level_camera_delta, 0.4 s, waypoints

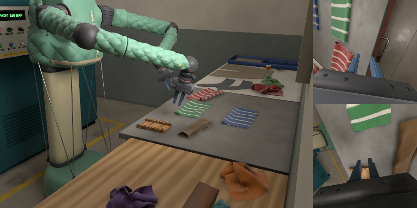R 118 487 1471, -23 97 12, 86 26 -44, 20. L 109 527 1885, 46 85 -24, -76 52 39, 31. Base. Camera 1393, 1 32 95, 100 -2 0

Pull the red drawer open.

R500500500501500500500 L466540528492500484501 B500500500
